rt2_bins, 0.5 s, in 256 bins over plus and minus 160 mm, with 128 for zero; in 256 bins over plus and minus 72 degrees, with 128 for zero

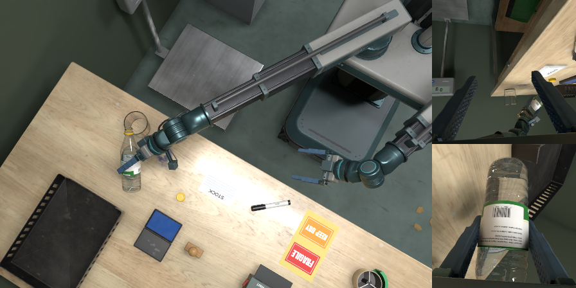R 820 -644 93, 69 -43 -59, 60 -13 79, 59. L 528 -162 80, 20 -74 -65, 96 27 0, 80. Camera 797 -322 1401, -14 -8 -99, -51 86 0

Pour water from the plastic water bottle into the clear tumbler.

0 127 120 118 151 124 109 78 128 128 128 128 128 128 0
